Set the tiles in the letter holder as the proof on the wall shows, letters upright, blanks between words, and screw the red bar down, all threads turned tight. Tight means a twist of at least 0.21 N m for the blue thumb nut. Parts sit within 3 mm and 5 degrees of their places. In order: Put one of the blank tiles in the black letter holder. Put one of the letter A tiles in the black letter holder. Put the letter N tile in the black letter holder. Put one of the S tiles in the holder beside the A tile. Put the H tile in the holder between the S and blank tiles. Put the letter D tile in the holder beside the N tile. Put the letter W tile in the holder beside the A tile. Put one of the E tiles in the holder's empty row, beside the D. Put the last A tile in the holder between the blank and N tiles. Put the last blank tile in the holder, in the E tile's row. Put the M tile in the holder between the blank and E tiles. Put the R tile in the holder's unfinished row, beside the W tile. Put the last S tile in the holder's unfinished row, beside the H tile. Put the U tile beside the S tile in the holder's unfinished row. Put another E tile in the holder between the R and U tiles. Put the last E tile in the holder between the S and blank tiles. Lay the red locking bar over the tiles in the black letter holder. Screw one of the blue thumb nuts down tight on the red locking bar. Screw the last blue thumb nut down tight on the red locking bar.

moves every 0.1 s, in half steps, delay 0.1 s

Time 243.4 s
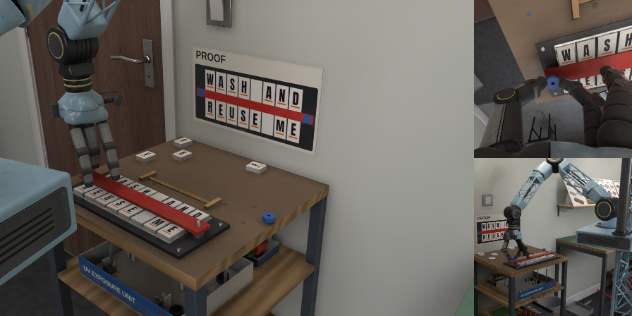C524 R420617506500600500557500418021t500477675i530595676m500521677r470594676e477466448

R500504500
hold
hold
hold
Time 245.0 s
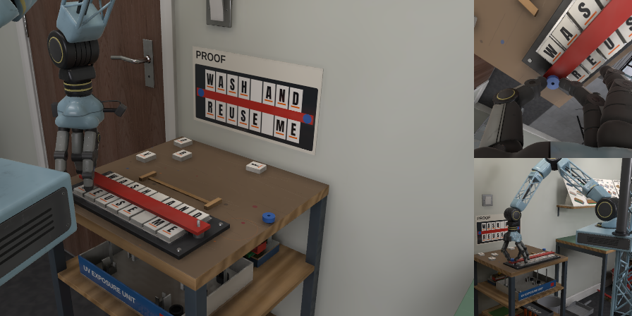C524 R419619506500600500491500400020t500477675i530595676m500520677r470594676e467461449

R500500500500598500500
R500500500500600500500
R500500500501602498500
R500500500501604498500
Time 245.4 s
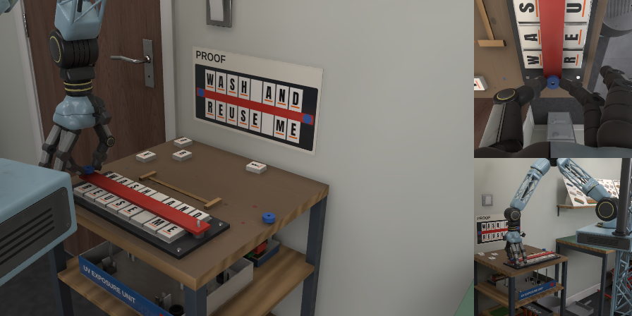C524 R419619506500600500421499439020t500477675i530595676m500521677r470594676e453454450

R500502500502606501500
R500500500502608501500
R500500500500610500500
R500500500500610500500
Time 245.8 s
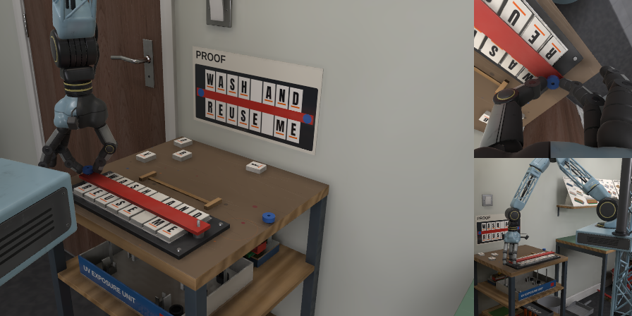C524 R419619506500600500401500514020t500477675i530595676m500521677r470594676e441451450

R500500500501610498500
R500500500501612498500
R500500500500612500500
R500500500502610501500
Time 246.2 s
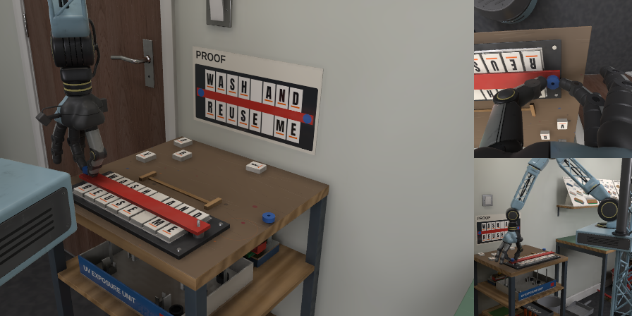C524 R419619506500600500444500583021t500477675i530595676m500521677r470594676e429449450

R500500500500610500500
R500500500500610500500
R502500501500610500500
R500498500501610498500
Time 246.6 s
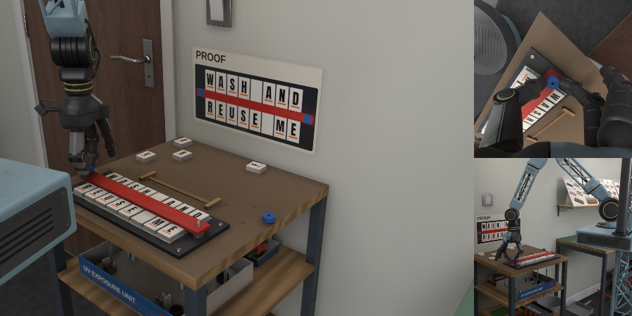C524 R419620506500600500523500597020t500477675i530595676m500521677r470594676e417448449

R500500500501612498500
R500500500503612499500
R502498501502610501500
R502498501500610500500
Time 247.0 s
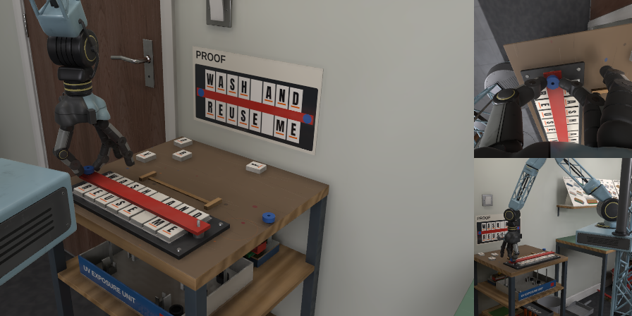C524 R419620506500600500588500548021t500477675i530595676m500521677r470594676e405449449

R503500499500610500500
R501500498501610498500
R501498498501610498500
R500498500500610500500
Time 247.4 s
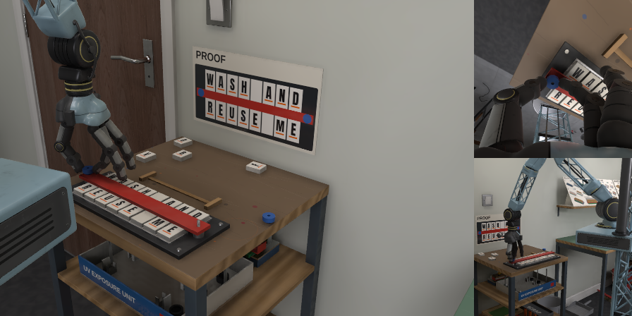C524 R420620506500600500595500468021t500477675i530595676m500520677r470594676e392452449

R501498498502608501500
R501498498501604498500
R501498498501602498500
R500500500500600500500
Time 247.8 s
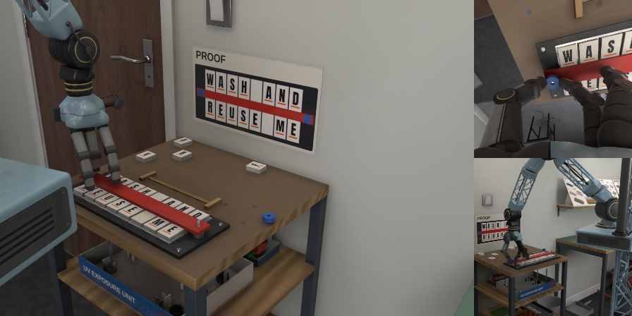C524 R420620506500600500543500410021t500476675i530595676m500520677r470594676e380457448

R501498498500598500500
R501498498500592500500
R501498498500586500500
R501498498500574500500
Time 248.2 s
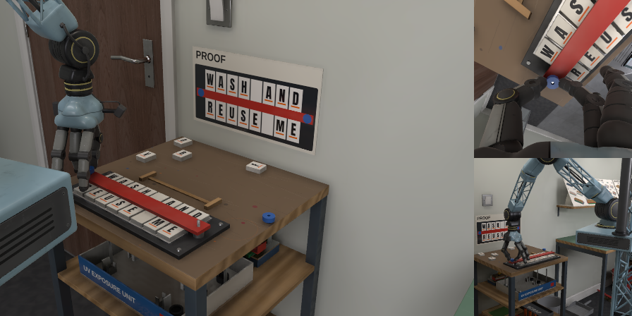C524 R420620506500600500474500403021t500476675i530595676m500520677r470594676e371462447

R500498500501552498500
R500498500501530498500
R501498498500512500500
hold
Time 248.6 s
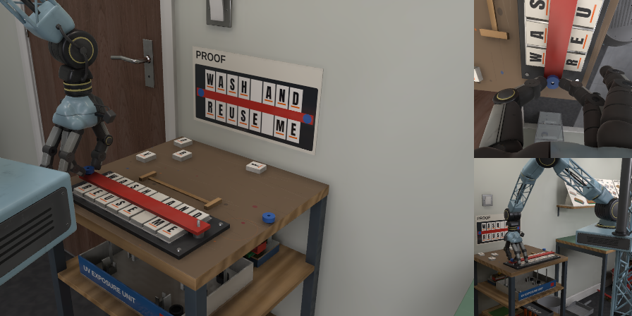C524 R420620506501600500443500418021t500477675i530595676m500520677r470594676e366464447

hold
R500496500500498500500t500509497m500487496
R500494500500494500500t500503499m500495499
R502492501500476500500t500499500m500500499
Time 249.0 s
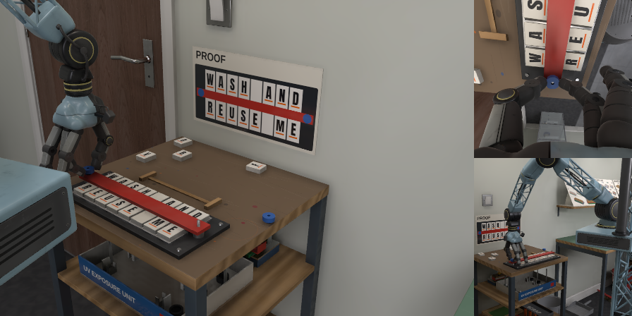C524 R420620506500600500444500417021t500476675i530595676m500521678r470594676e367464447

R503492499500454500500m500500499
R501494498500432500500t500499500m500500499
R500498500500414500500t500499500
R500500500500404500500t500497500i500504498m500503500r500504498
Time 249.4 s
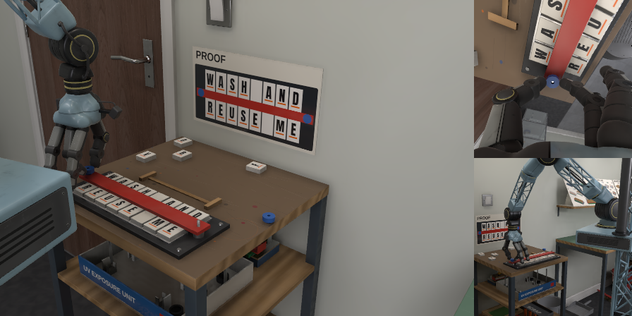C524 R420618506500600500479500402024t500475676i530595676m500522677r470594676e374459447

R502500501500402500500t500495500m500504500
R502498501500400500500t500496500i500509496r500509496
R500498500500398500500i500517491m500503501r500517491
R500500500497396501500i500519489r500519489
